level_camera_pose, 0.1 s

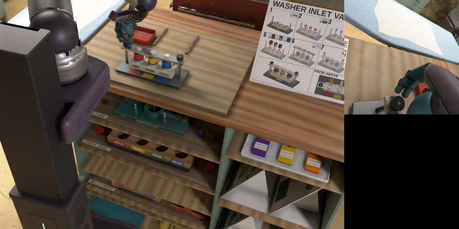R -139 854 1298, 2 100 0, -58 1 82, 30, tips 15 24 124, 24 69 125, 7 69 125, -10 40 66, -22 39 59. Base. Camera 1856, 2 68 73, 100 -3 0
R465714575502600500442501582030t500500500i500500500m500500500r500500500l500500500 B500500500

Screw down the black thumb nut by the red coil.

R465714574500600500404500529030
